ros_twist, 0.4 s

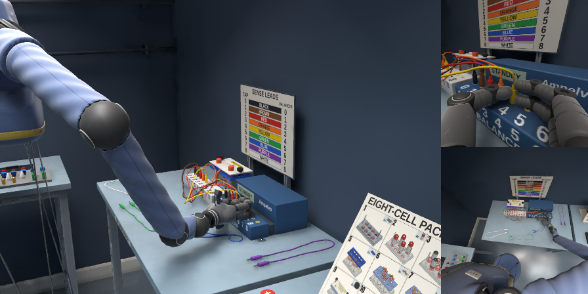R 782 -457 75, 85 53 -5, 53 -85 1, 2, tips 0 -15 159, 15 8 160, -15 11 161. Base. Camera 89 -1854 690, 39 89 -25, 91 -41 -2

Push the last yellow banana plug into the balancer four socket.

twist: {linear: {x: -0.002, y: 0.000, z: 0.013}, angular: {x: 0.00, y: 0.00, z: 0.00}}
gripper: {position: 0.022}
thumb: {thumb_x: 0.000, thumb_y: -0.060, thumb_z: 0.027}
index: {index_x: 0.000, index_y: 0.062, index_z: 0.017}
middle: {middle_x: 0.000, middle_y: 0.063, middle_z: 0.017}
cmd_vel: {linear: {x: 0.000, y: 0.000}, angular: {z: 0.000}}
